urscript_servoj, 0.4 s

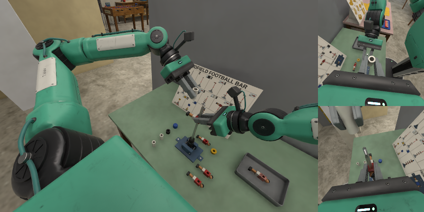R joints 126 11 -128 119 136 3 158, 451 146 245, 7 81 -59, 100 -8 1, 18. L joints 116 72 -102 123 143 -58 130, 439 185 357, -3 -81 -59, -100 4 1, 19. Torso joints 533. Base. Camera 116 56 608, 54 48 -69, 66 -75 0
servoj([2.2012, 0.1990, -2.2291, 2.0697, 2.3690, 0.0569, 2.7647]) # right
rq_move(214) # right
servoj([2.0326, 1.2617, -1.7725, 2.1538, 2.4918, -1.0118, 2.2685]) # left
rq_move(212) # left
set_torso([0.533])
set_base([0.000, 0.000, 0.0000])

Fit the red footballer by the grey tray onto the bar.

servoj([2.0822, 0.1240, -2.3249, 2.0469, 2.4118, 0.1935, 2.6311]) # right
rq_move(223) # right
servoj([2.0336, 1.2608, -1.7706, 2.1532, 2.4942, -1.0117, 2.2694]) # left
rq_move(221) # left
set_torso([0.532])
set_base([0.000, 0.000, 0.0001])
